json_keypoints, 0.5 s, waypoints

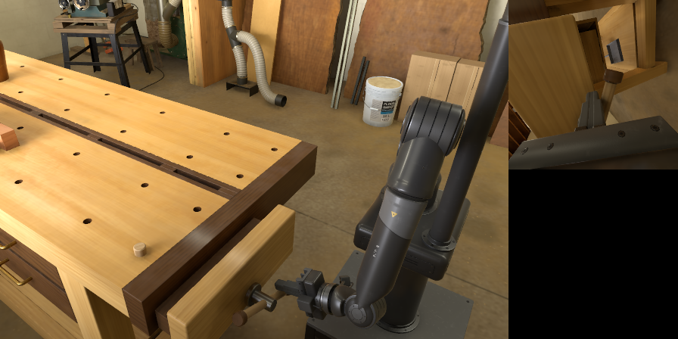R 209 516 799, 94 -2 -33, -33 0 -94, 0. Camera -118 1110 1585, 47 -69 -55, -82 -57 0
{"arm": {"points": [95.7, 517.5, 838.0, 212.3, 515.6, 808.1, 205.8, 515.5, 789.2]}}

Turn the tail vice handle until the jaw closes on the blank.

{"arm": {"points": [98.4, 614.4, 783.9, 214.6, 612.4, 752.6, 207.8, 612.2, 733.8]}}
